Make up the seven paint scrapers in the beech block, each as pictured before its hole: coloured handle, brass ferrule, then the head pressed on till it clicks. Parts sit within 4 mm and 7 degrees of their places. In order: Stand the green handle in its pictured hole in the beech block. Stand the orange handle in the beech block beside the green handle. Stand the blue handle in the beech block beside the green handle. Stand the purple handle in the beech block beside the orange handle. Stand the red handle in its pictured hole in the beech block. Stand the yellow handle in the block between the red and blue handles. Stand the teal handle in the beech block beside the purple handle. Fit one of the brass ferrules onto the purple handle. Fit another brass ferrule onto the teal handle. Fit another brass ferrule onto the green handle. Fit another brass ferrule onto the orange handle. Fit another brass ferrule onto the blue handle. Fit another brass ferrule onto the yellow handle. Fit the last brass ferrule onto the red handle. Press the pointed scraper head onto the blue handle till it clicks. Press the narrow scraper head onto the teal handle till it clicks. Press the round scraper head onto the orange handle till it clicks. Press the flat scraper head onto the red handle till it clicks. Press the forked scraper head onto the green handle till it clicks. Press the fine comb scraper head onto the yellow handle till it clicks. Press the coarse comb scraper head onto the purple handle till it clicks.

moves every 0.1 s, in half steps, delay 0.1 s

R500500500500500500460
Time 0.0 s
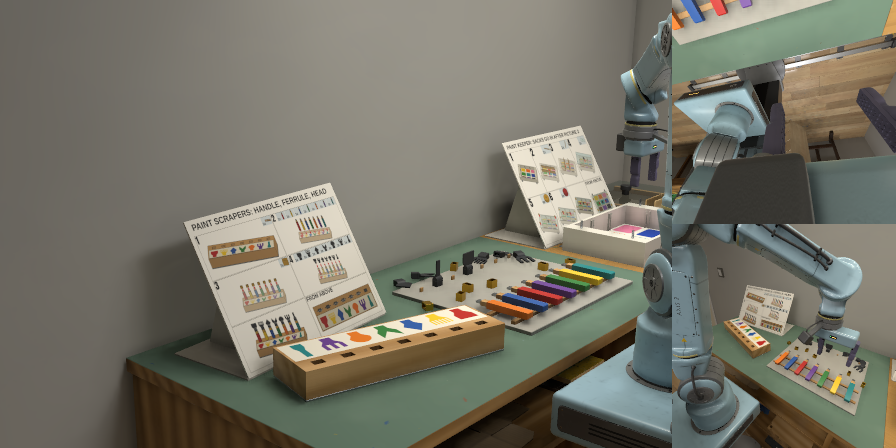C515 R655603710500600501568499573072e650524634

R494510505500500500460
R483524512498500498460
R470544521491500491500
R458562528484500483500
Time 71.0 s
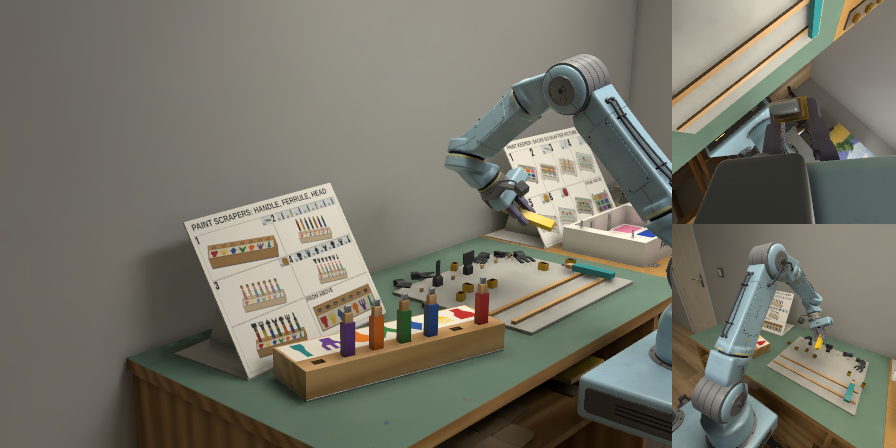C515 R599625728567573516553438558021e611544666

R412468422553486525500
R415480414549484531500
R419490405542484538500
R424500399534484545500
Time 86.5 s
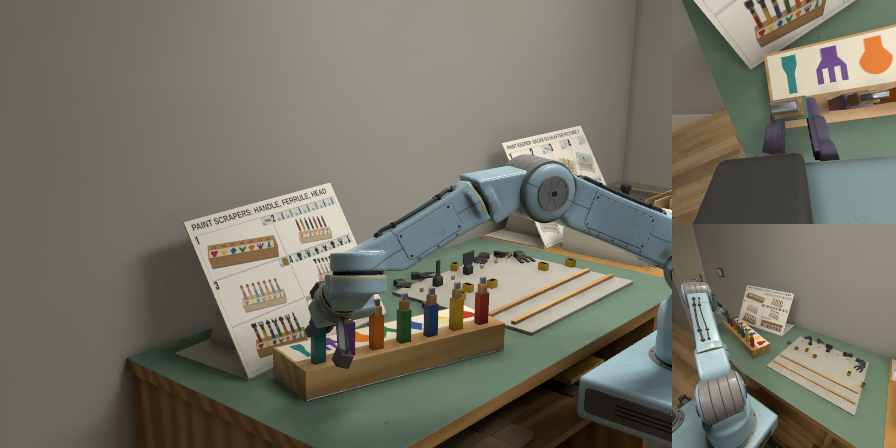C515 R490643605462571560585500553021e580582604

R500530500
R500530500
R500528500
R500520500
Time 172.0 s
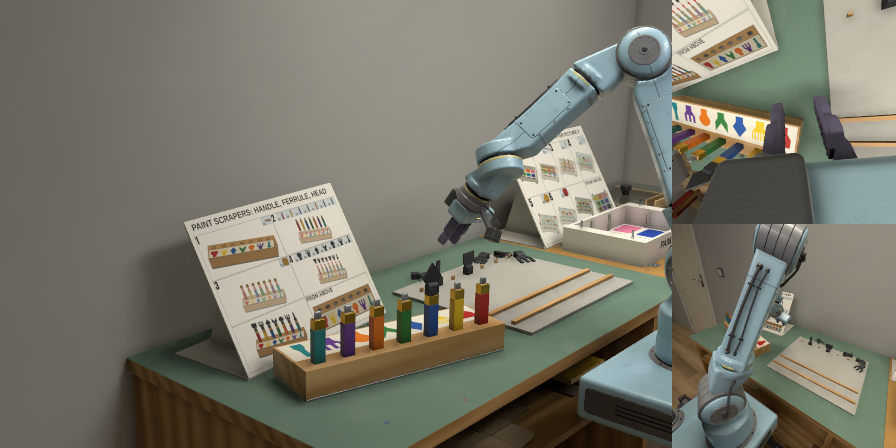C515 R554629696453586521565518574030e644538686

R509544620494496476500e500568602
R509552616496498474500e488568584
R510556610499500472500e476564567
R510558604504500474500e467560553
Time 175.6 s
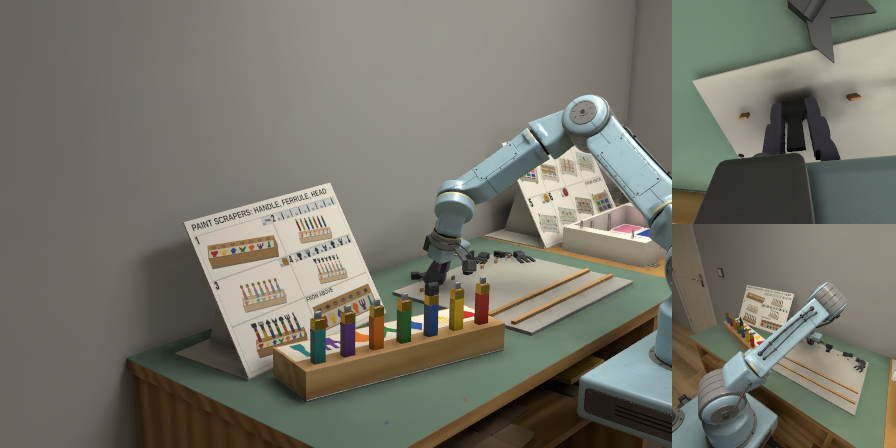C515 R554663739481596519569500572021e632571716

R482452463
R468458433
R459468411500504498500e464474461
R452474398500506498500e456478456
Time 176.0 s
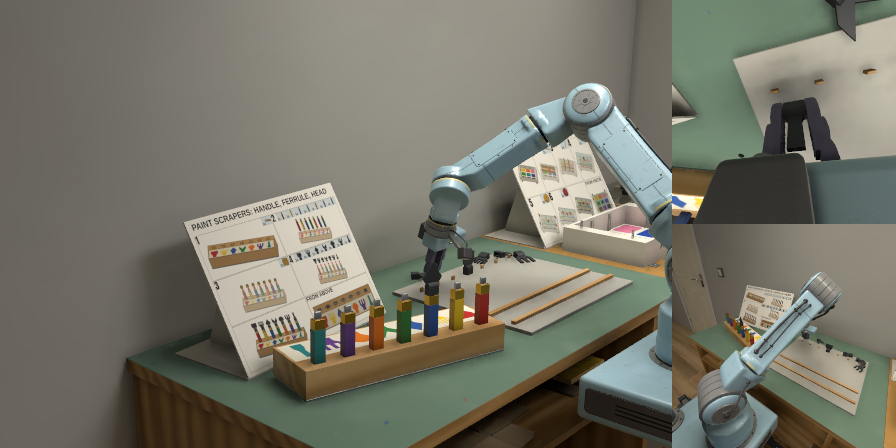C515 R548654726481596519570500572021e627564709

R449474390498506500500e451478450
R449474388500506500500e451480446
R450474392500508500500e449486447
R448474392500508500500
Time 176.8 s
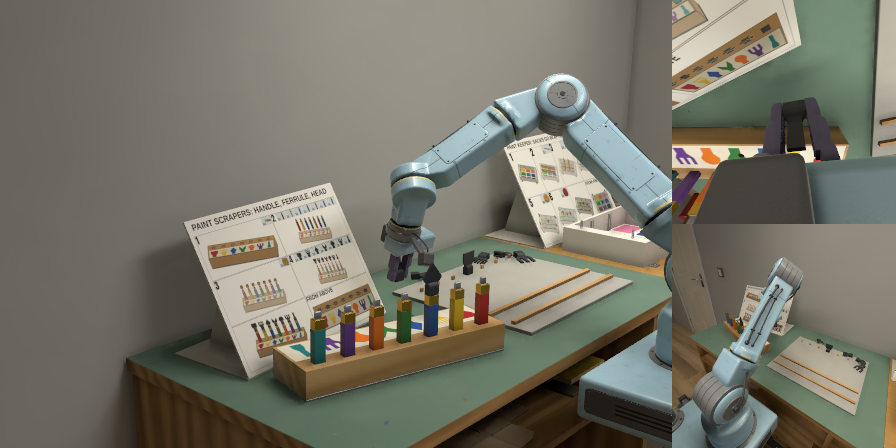C515 R525643678483597520577500564021e605559685

R450474392500508500500e448510437
R449476390500508500500e447512433
R449474388500506500500e447516427
R447474390500506500500e448520423
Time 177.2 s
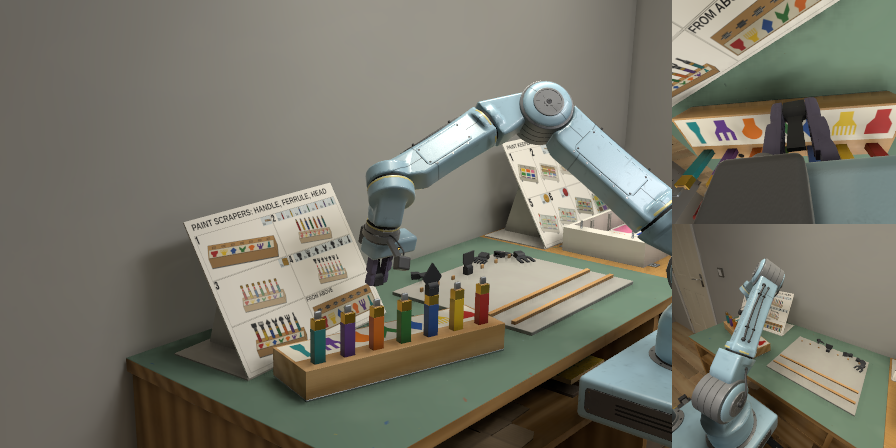C515 R514637654484597521580500560021e593561670

R449474390500508500500e450526418
R449476390500506500500e452532414
R447476388500506500500e453538406
R450476394500506502500e457542404
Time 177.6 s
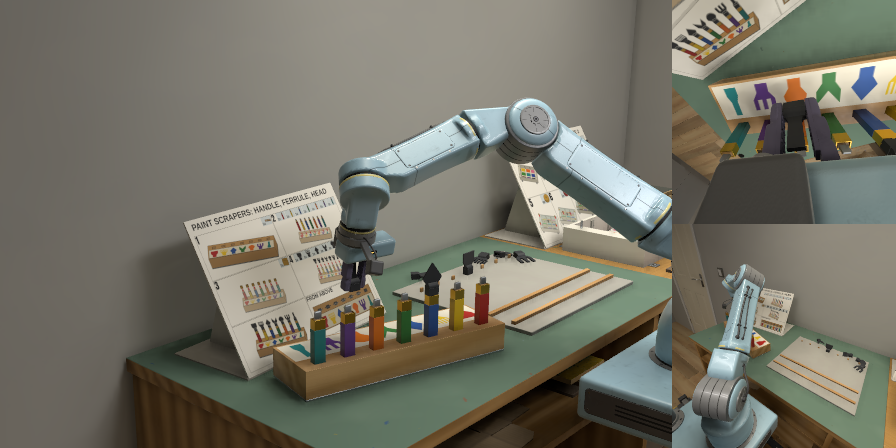C515 R502632630486597521583500555021e582568651

R455478402500506502500e463546405
R459482411e465552403
R463486425500502500500e471558406
R470492437e478560414
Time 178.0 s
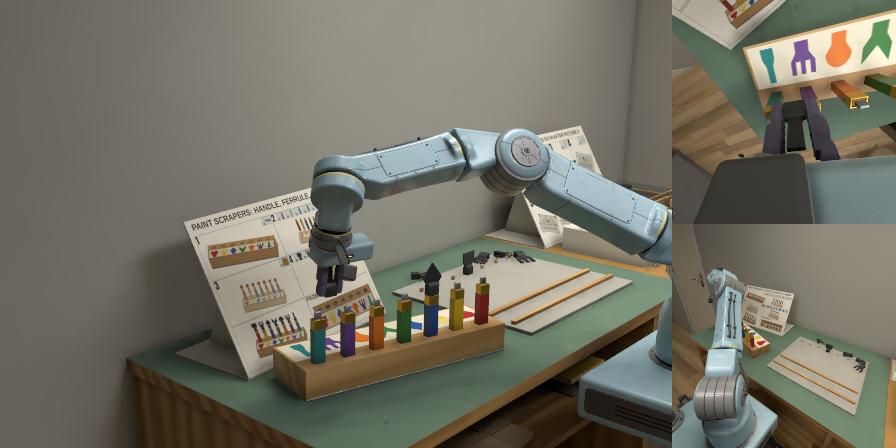C515 R493627610487597521585500552021e575580630

R482504461500502502500e483542447
R490516483
R496514498
R500506498
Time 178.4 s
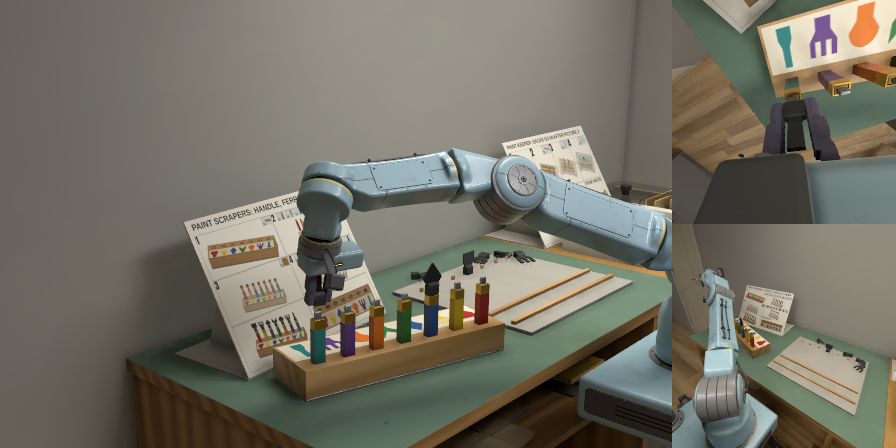C515 R490629605486597522586501552021e573586623

hold
hold
hold
R500506500
R498512500
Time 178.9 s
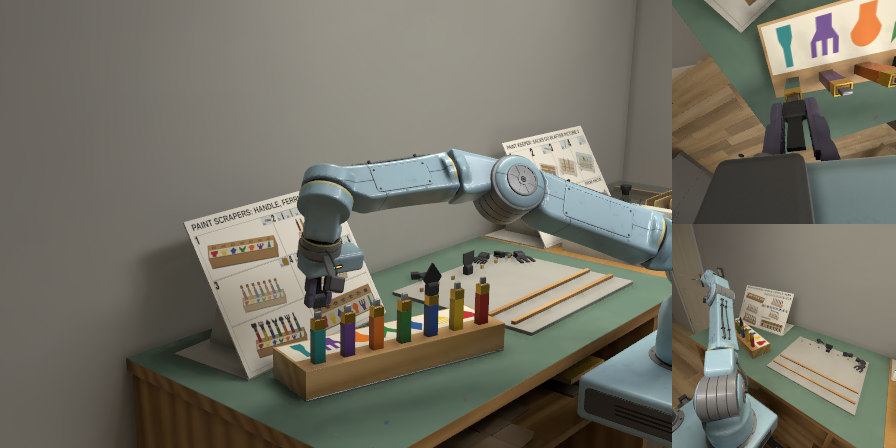C515 R490629604486597522586501552021e573586623

R498514500
R500512500
R500510502
R500510502
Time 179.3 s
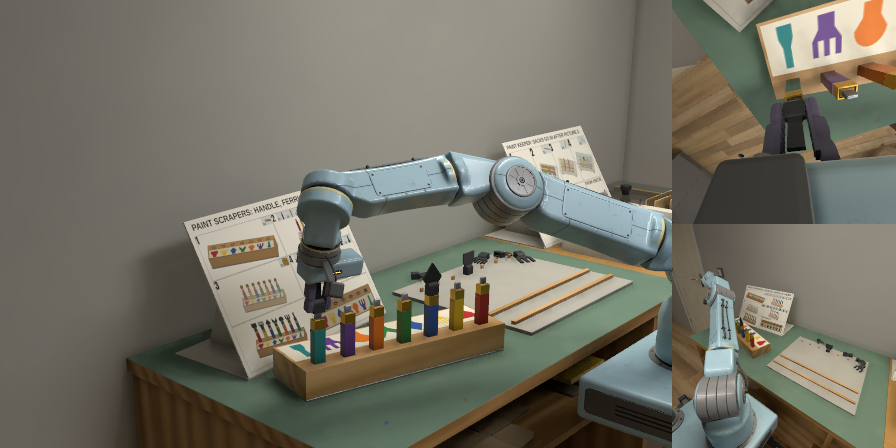C515 R490632604486597522586501552021e572586624

R500508500
hold
hold
hold
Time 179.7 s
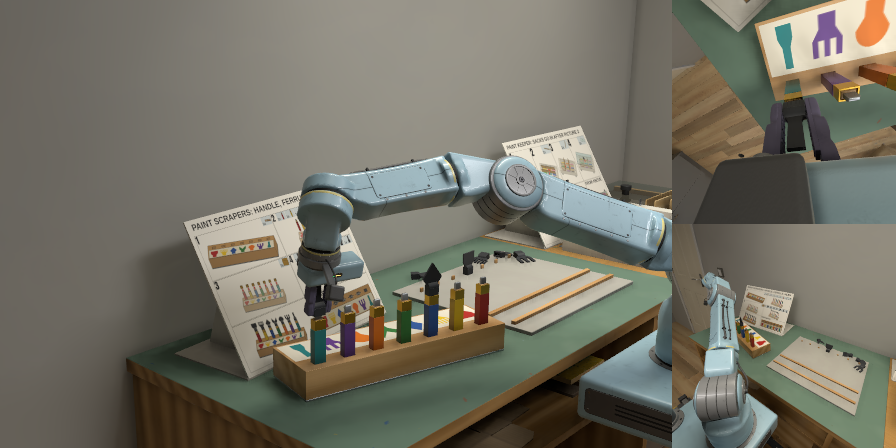C515 R490633605486597522586501552021e572587624

hold
R500508500
R500514500
R498516500
R498520500
R498520500
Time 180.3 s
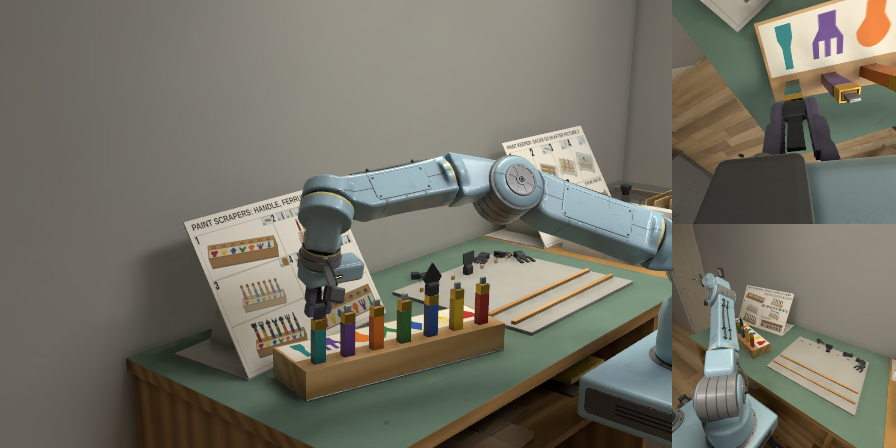C515 R490634605486597522586501552021e572587625

R500516500
R500516500
R498514500
R498508500
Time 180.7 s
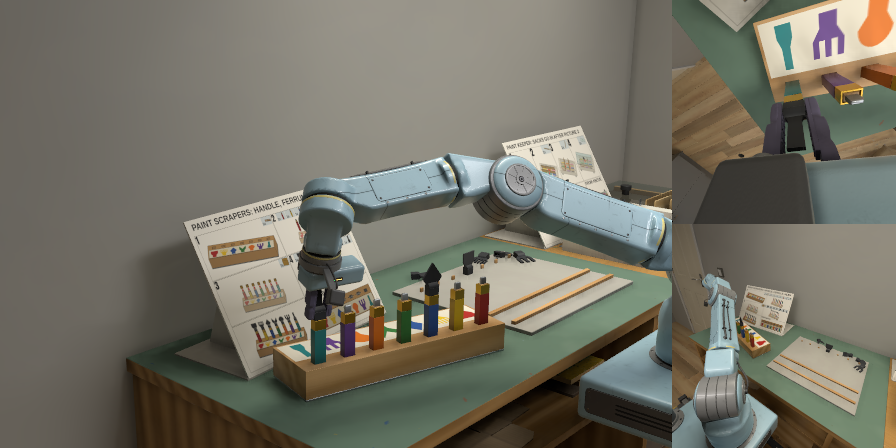C515 R490635605486597522586501552021e572587625

R498500500
R500496500
R500492500
hold
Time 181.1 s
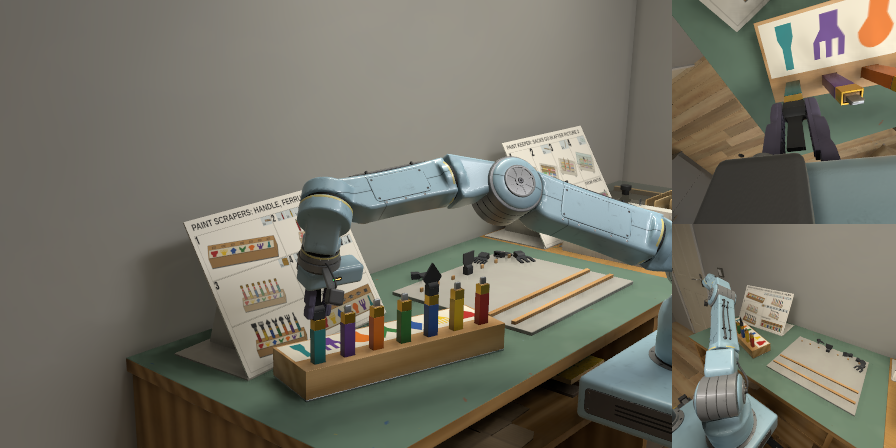C515 R490634605486597521586501552021e572587625

hold
hold
R500498500
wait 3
R500504500
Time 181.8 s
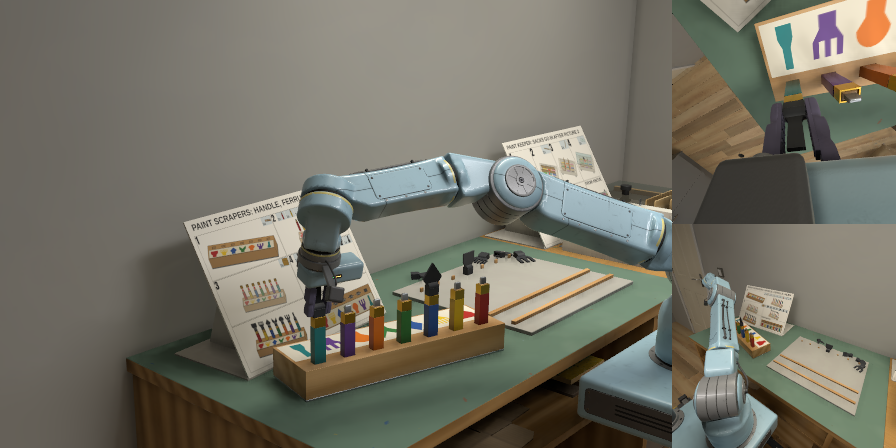C515 R490633605486597522586501552021e572587624

R500508500
R500508500
hold
R500502500
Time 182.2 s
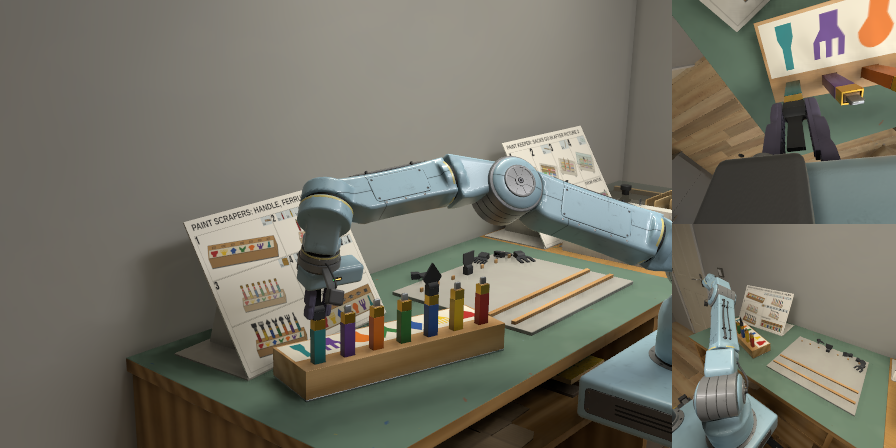C515 R490635605486597522586501552021e572587625

hold
hold
R500502500502500500510
R500502500502500500509
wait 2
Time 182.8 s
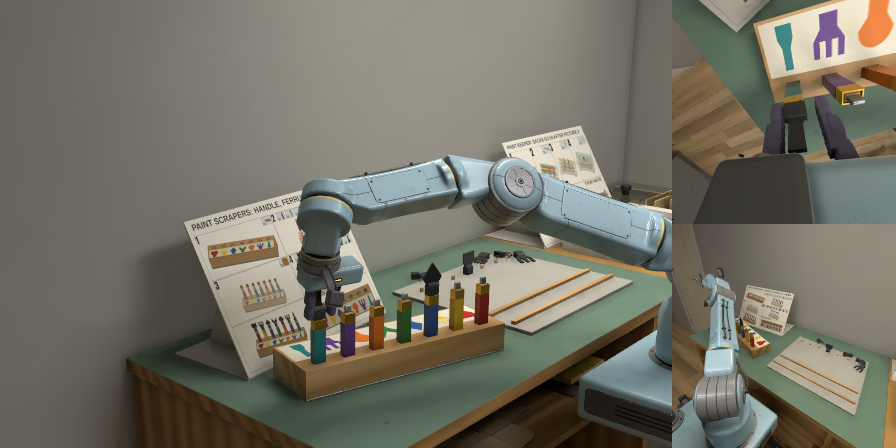C515 R490635605486596522586500552030e572587624

R500496498
R499488494
R501470490
R503450488
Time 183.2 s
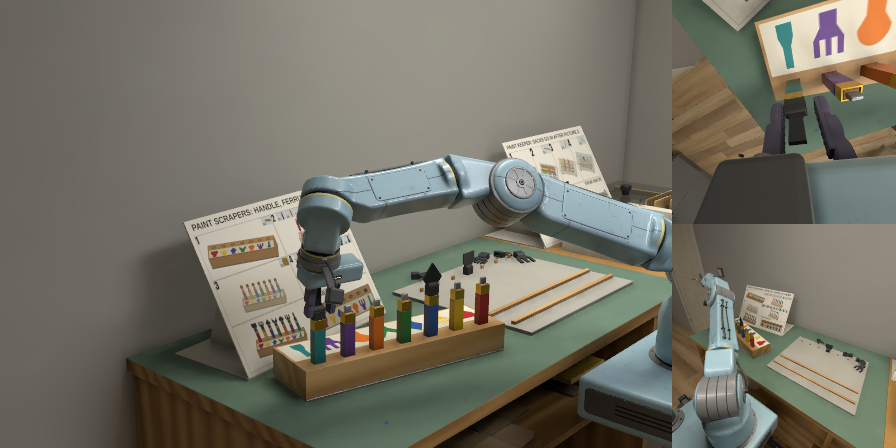C515 R490632603486596522586500552030e572587622

R509436493
R514430503
R517448529500498498500
R520482558502494496500
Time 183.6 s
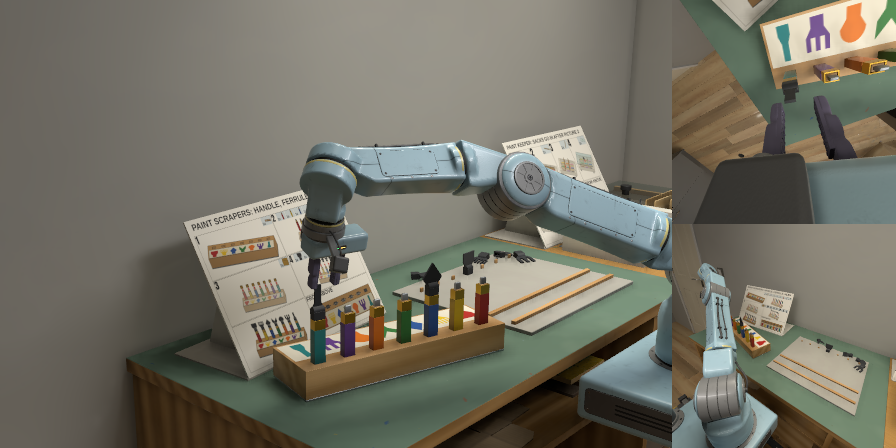C515 R493618605486597522585500552030e575581622

R520506582503492494500e516450585
R525512598507484489500e516460589
R528514610508476483500
R534514621510472479500
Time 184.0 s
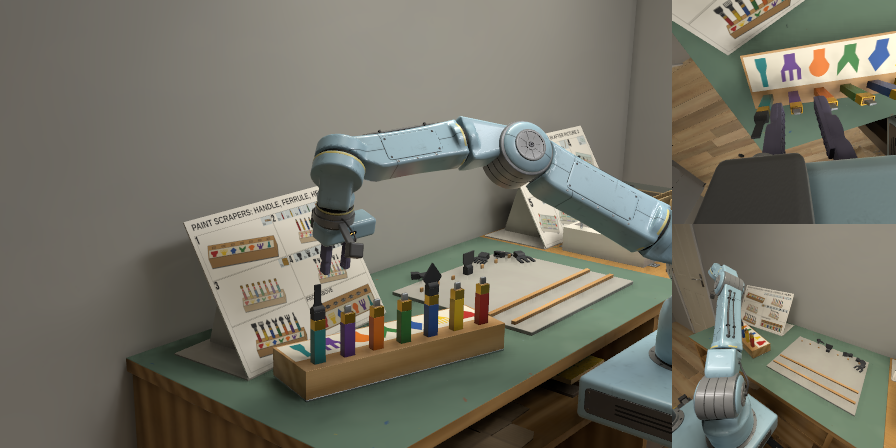C515 R498621626491596526578490562030e579572640

R534514621510472477500
R533516619510470477500
R536516621510470477500
R540516621508470475500e520490564
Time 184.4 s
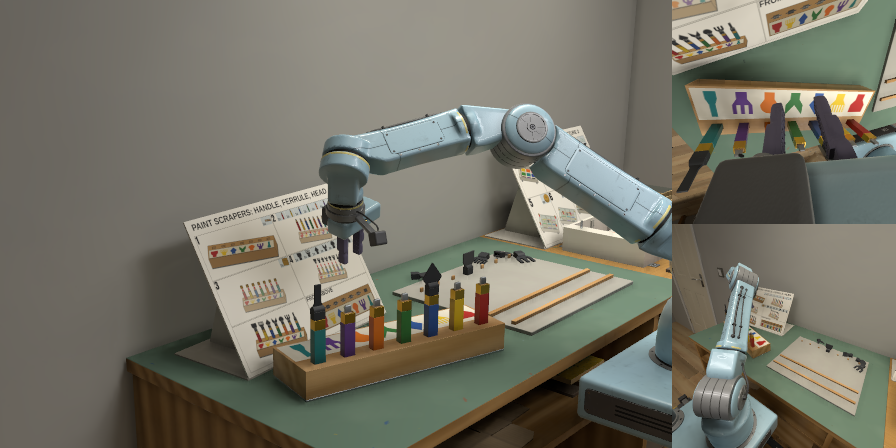C515 R506624652501595532559473576030e584567654

R543516618508470473500e520492562
R545518616506472473500e523490556
R549518612506472475500e525490552
R553520614506470473500e527492552
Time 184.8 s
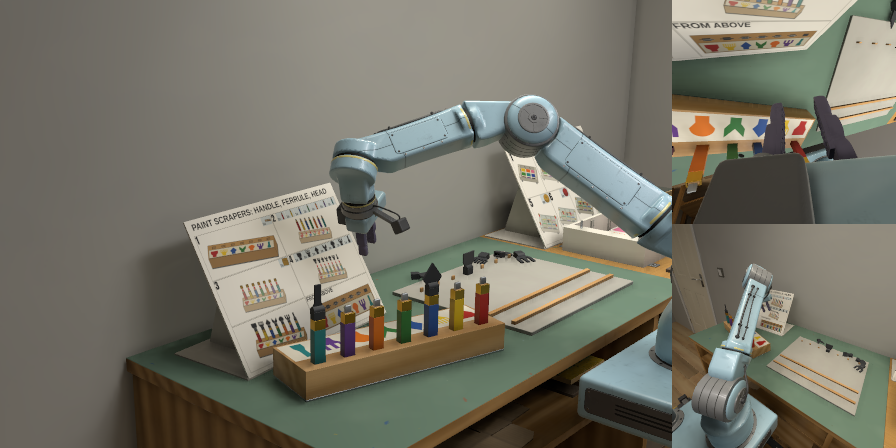C515 R516628678512592538534461585030e589565667

R557520613503472472500e527494550
R559518609503472472500e527494548
R561520609501472472500
R561520609501472472500
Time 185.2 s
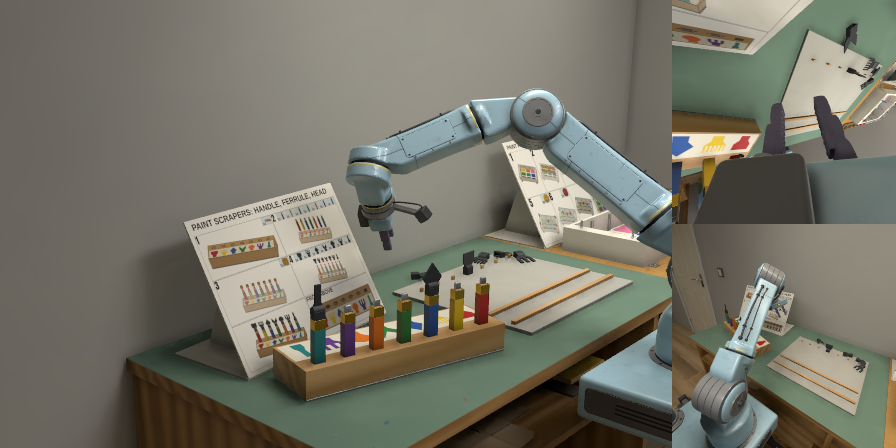C515 R530632702523587543505455589030e595564678

R561520609501474472500
R560520607499474472500
R562520607497474472500e522510544
R566522604497476470500e524512544
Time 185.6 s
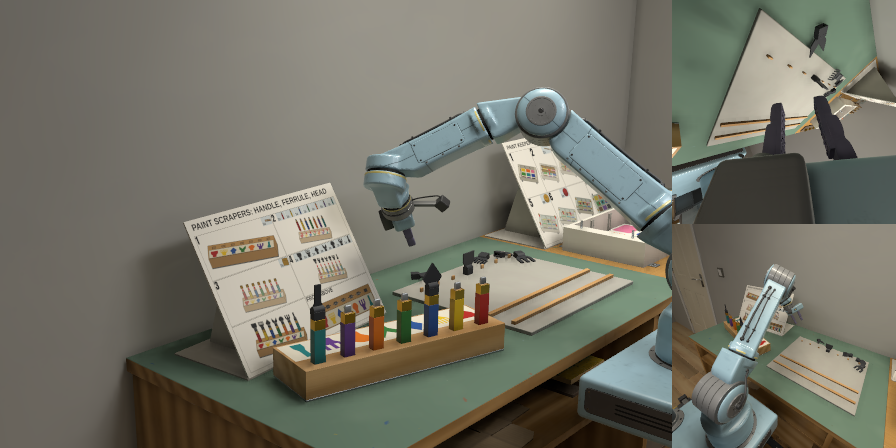C515 R543637726532582548477457588030e601564687

R568522602497476470500e522512540
R572524600497476468500e522512540
R578526597495476468500
R579528593495478468500
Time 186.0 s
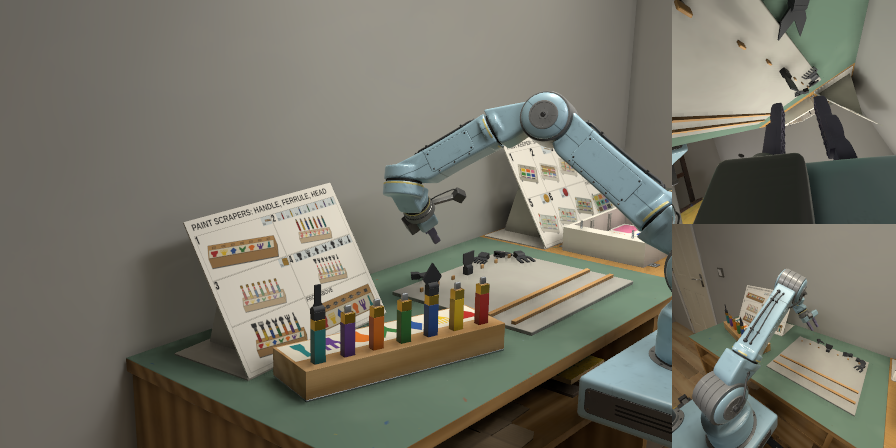C515 R560642748542575552453469582030e606567696

R581526589495478468500
R585528588493478469500
R587530586491480469500e528520542
R582530585493482473500e530524543
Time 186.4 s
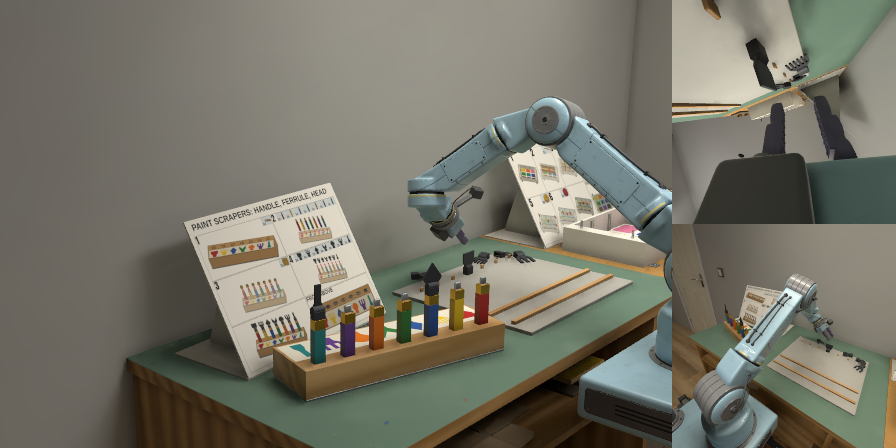C515 R578648767550566555435487575030e611571704

R580528583494486476500e530524541
R573528573496490484500
R558528561499494492500
R547532548
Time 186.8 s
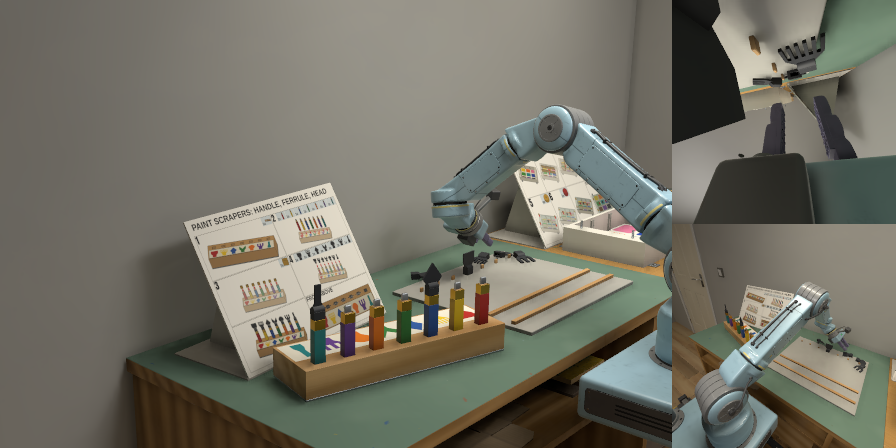C515 R594655783554562557428499569030e617576712

R540534542
R531530529500500500500
R520520518
R507510509
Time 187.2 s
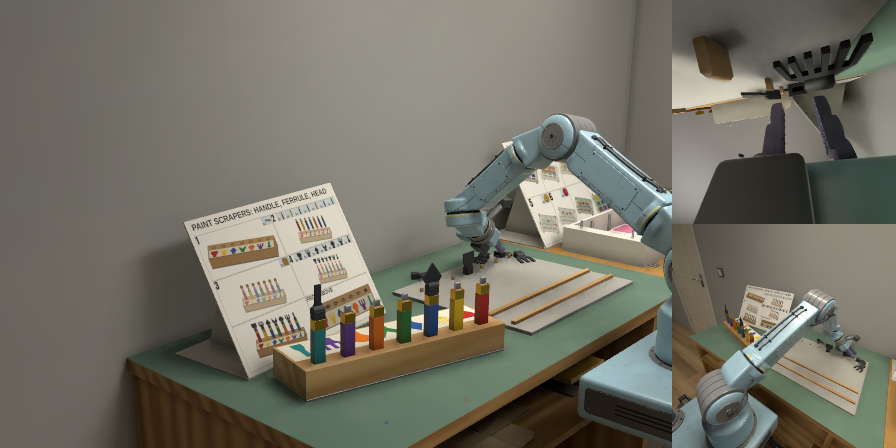C515 R601661790554561557428499569030e620580716

R502504504
hold
hold
hold
R503508510
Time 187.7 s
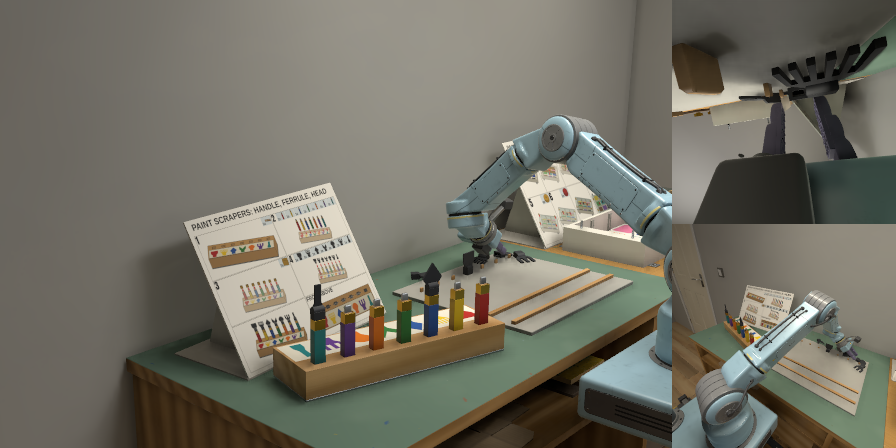C515 R602661791554561558428499569030e620581717

R508514517498500502500
R512516517
R509510513
R503508508
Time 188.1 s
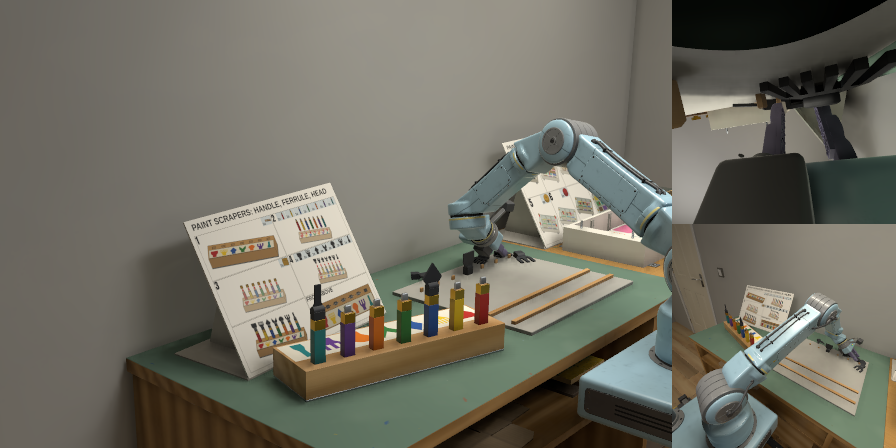C515 R603664794554562557428499569030e621583719

R502504504
hold
hold
hold
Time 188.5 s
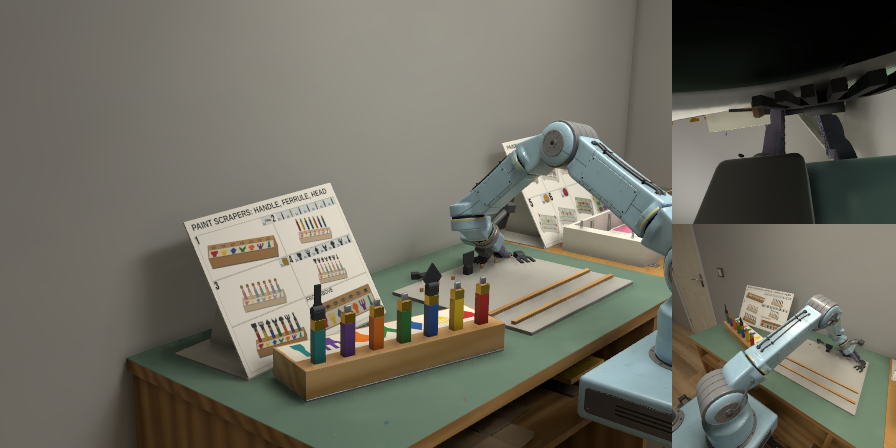C515 R604665794554562557428499569030e621584719

R500500500500500500470
hold
hold
hold
hold
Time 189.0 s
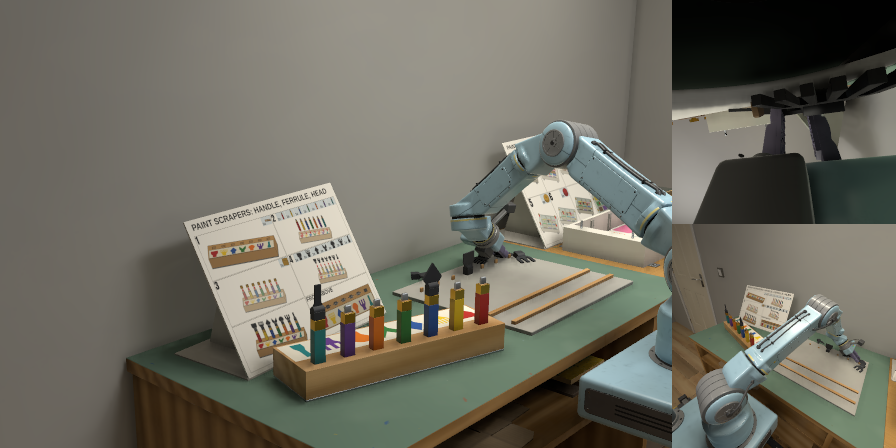C515 R604665795554562557428499569021e621584719

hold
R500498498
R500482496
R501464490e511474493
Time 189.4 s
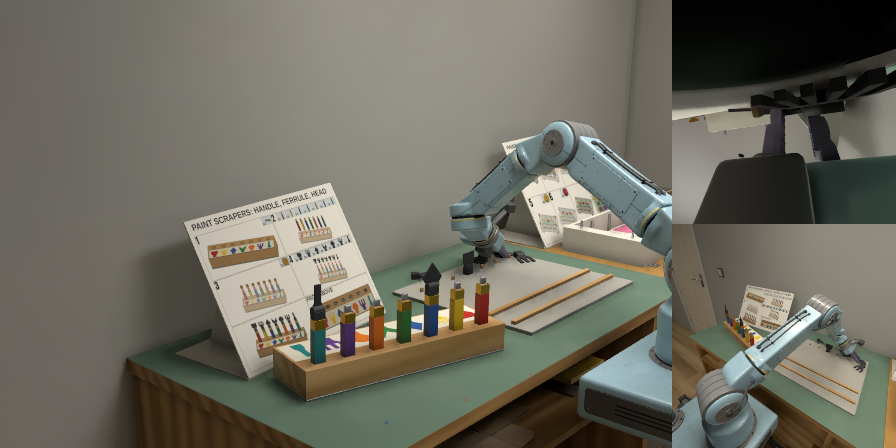C515 R604663794553562557428499569021e621583719

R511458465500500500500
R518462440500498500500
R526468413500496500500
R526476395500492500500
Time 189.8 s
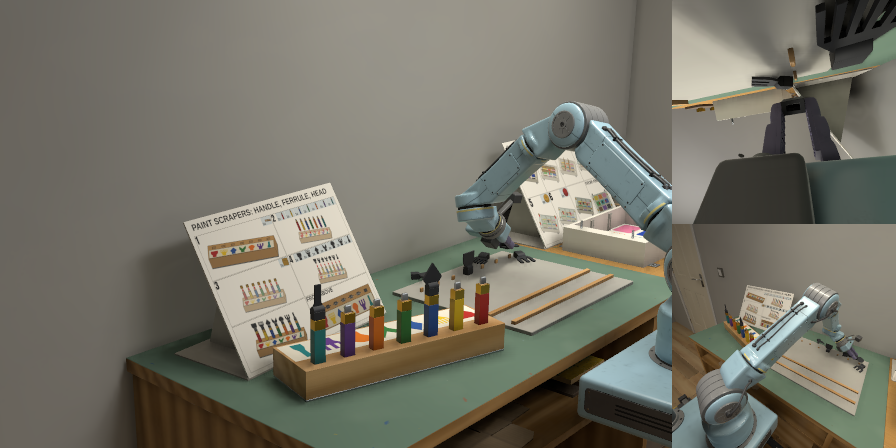C515 R607655782552562558426498568022e625569712

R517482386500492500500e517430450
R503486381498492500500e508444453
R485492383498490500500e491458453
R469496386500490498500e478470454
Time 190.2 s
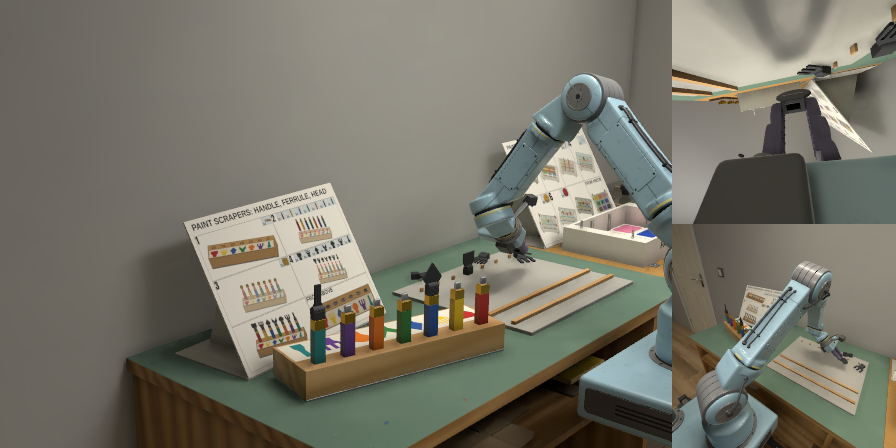C515 R608652756547562562421498562021e627556701

R457500388500492498500e468482457
R449502388500492500500e462488457
R445504391500492500500e460494458
R442506395500490500500e456500460
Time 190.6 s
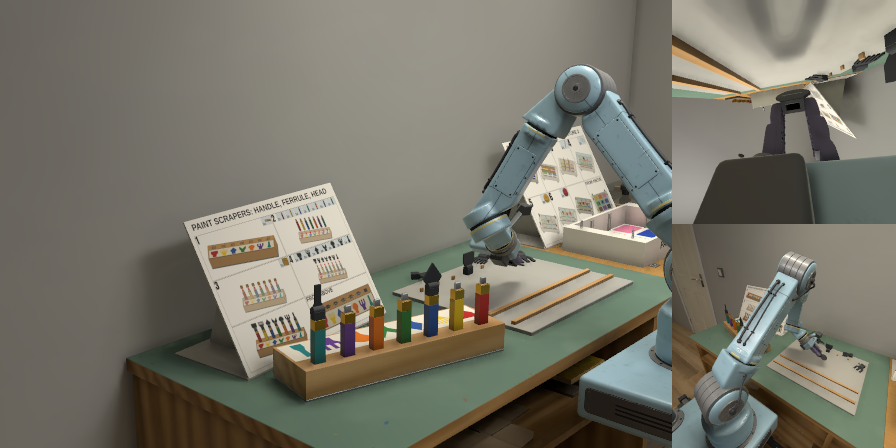C515 R597653732543562565417498556021e619553692

R427510410500490500500e444514465
R411518430500490498500e435528472
R404526459500492498500e436542482
R408526483500494500500e443546489
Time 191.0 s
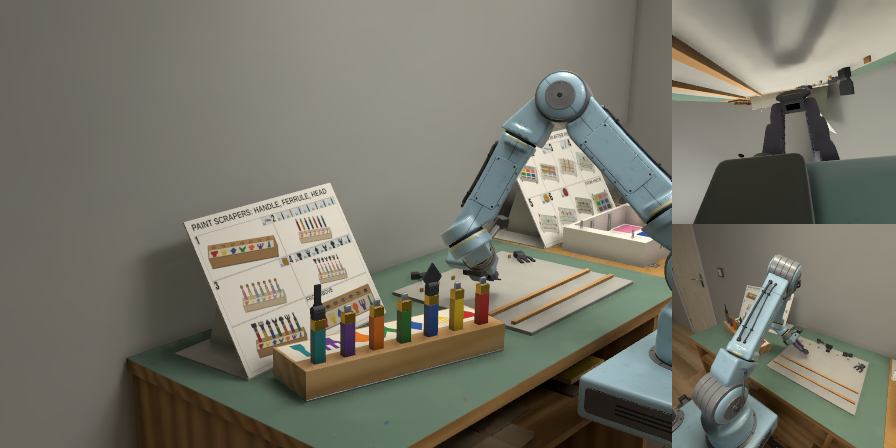C515 R579656717539562568413499550021e606559686

R429524495500496500500e455540494
R452522499
R470522501
R482524502
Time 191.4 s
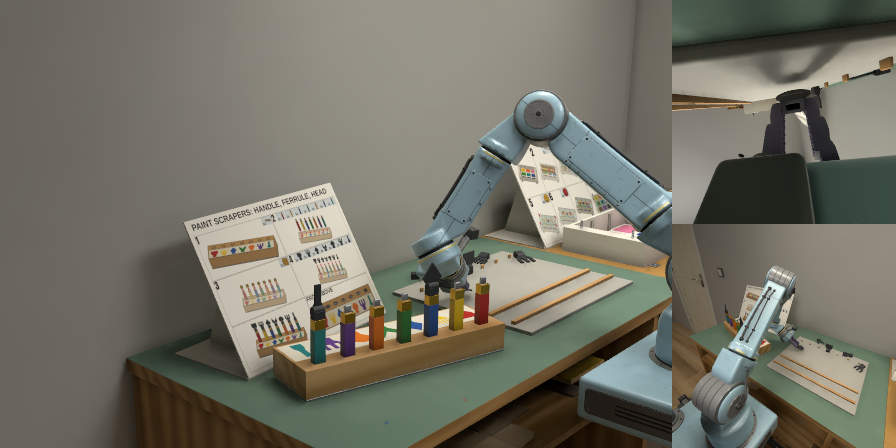C515 R567661716538562569413499549021e598566685

R490524499
R494520501
R496516500
R498510502498496502500
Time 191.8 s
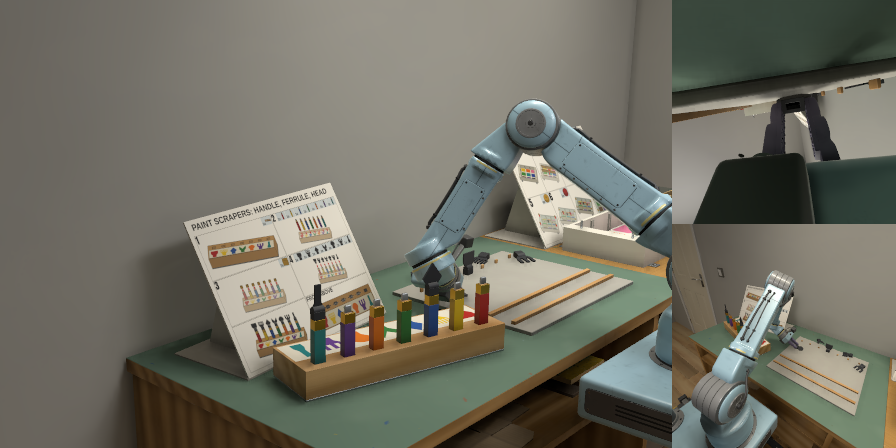C515 R566664716539561569413499549021e595570685

hold
hold
hold
R500506502496500500510
R500506502496500500509
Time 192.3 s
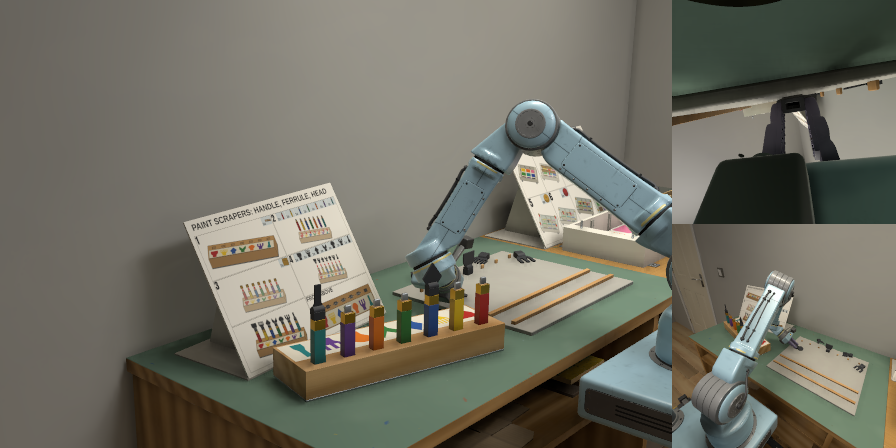C515 R566664716538561570413499548021e595569685

R500506504498498502500
hold
R500502498
R499490488
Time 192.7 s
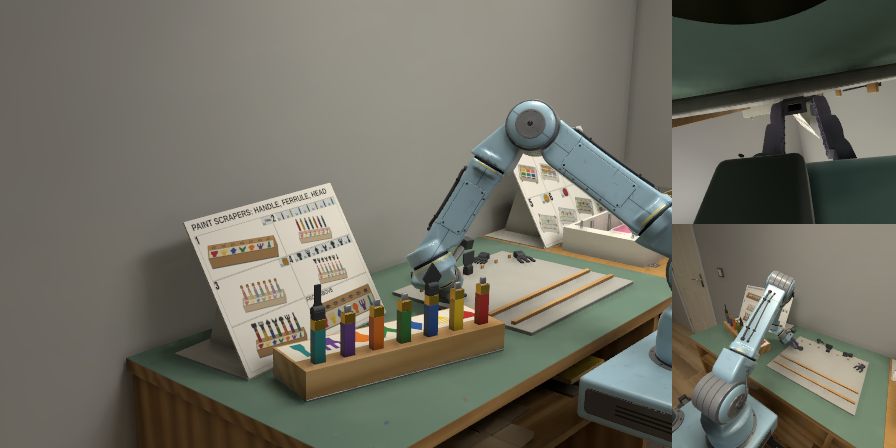C515 R566665717537561570412499548030e596569685

R494478476500502500500
R487466467500504500500
R485466471498516504500
R495478490497536510500e503502510
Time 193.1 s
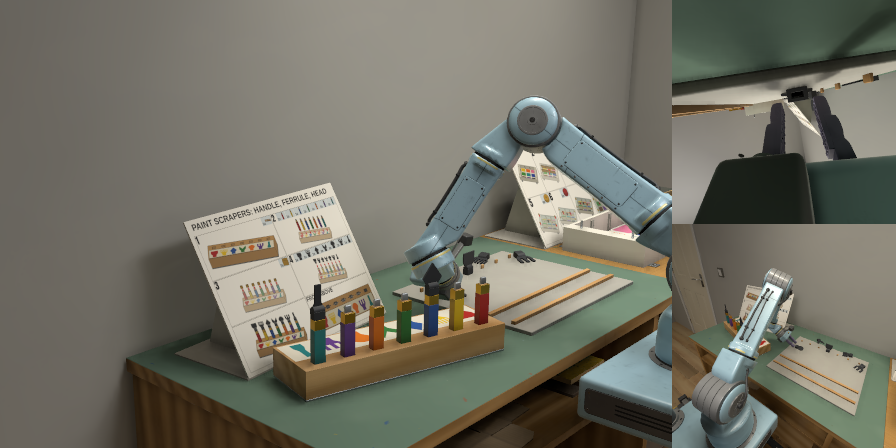C515 R564660711538562569414498550030e596566681

R503494508495552513500
R507502509495558513500
R507502505495558511500
R507502507497560510500
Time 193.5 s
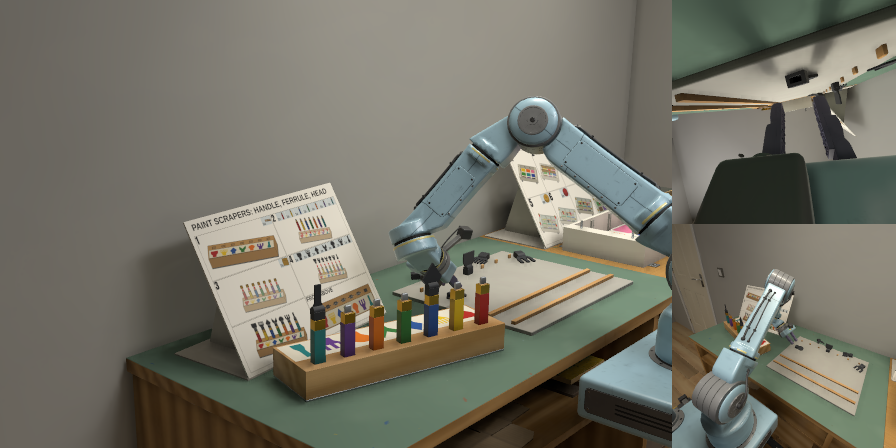C515 R564658711555568548439493579030e596570687

R507502507497560510500
R505500506497558510500e511522535
R503500506499558510500
R503502506501560510500
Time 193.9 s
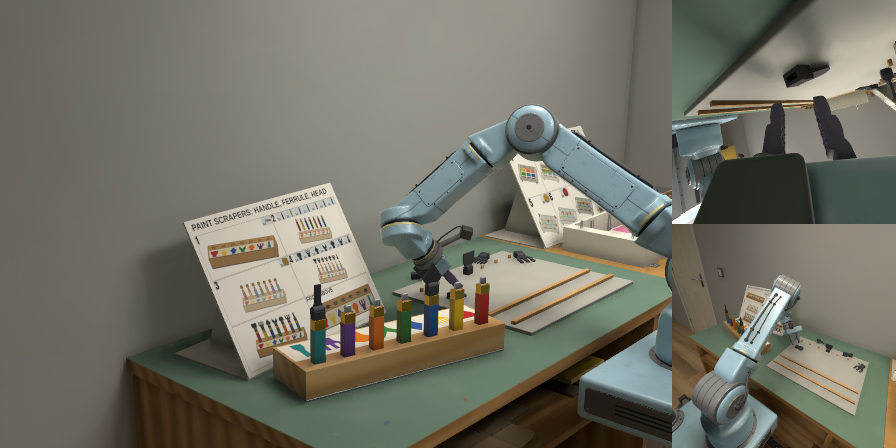C515 R565658713564574519481492598030e598574694

R502502504501562508500
R501502506499560506500
R501500506499560506500e524516540
R501502506501560506500
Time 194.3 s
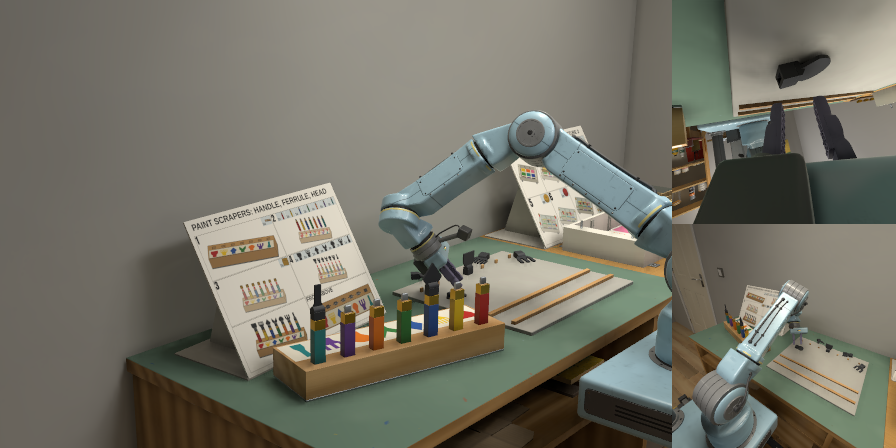C515 R566659714562578489527492596030e602578701

R499500506501560506500
R499500506499558506500
R499500506498560504500
R497502508498562504500
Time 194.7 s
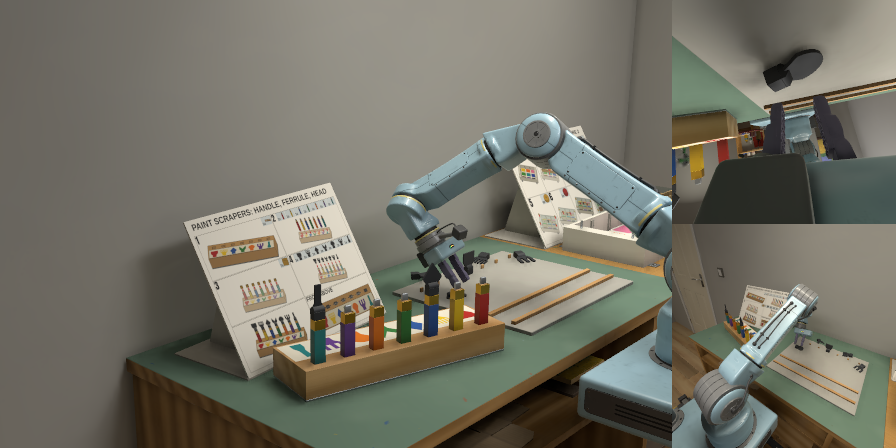C515 R565659715547580464567494574030e608579708

R495500509496560504500
R497498508496560504500e545498532
R497500508496560502500
R495500511494560503500
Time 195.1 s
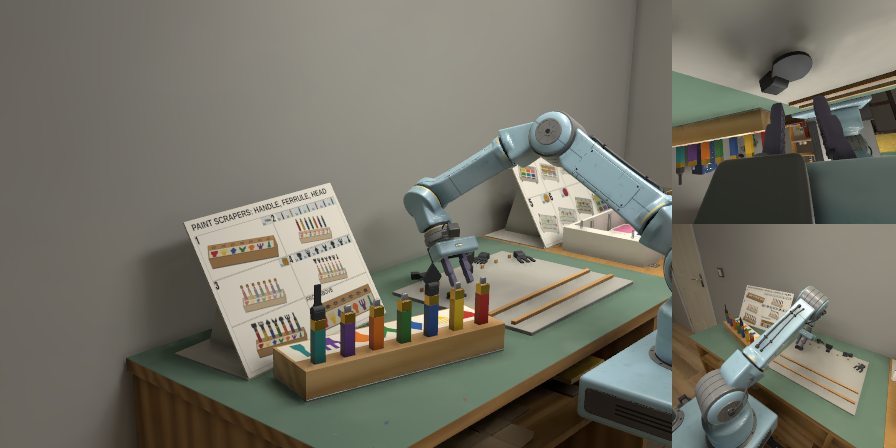C515 R565659717524580445593497536030e618579714

R495500513494562503500
R495498513494562503500
R495498513492560505500
R495498513490558505500
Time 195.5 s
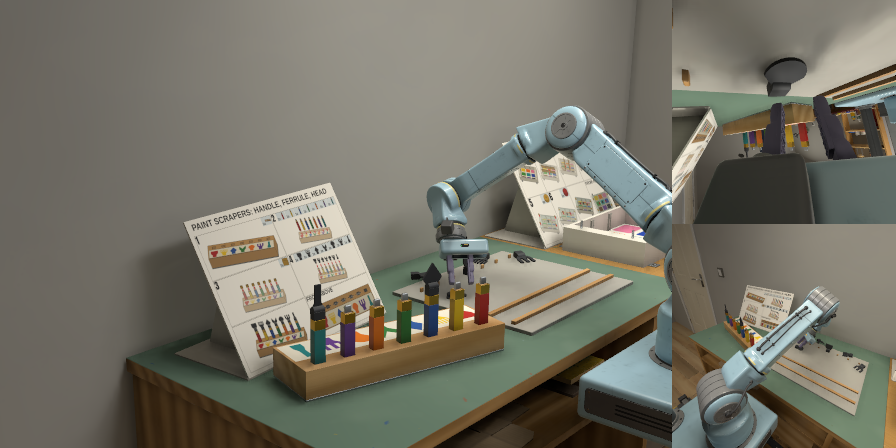C515 R563659719494578437600500491030e627576717

R495500515490554503500
R496502516492544503500
R495508511494530503500e527502511
R496516500498514502500
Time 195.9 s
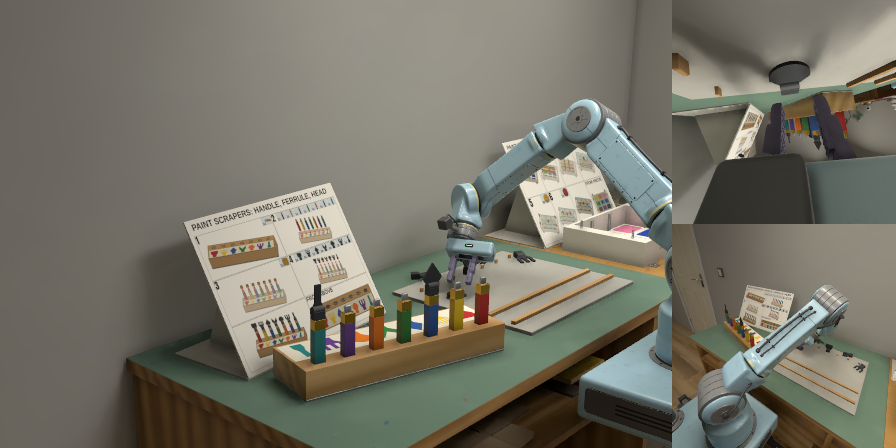C515 R562659723469573439589501455030e634574719

R493516495500504502500
hold
R500502498
hold
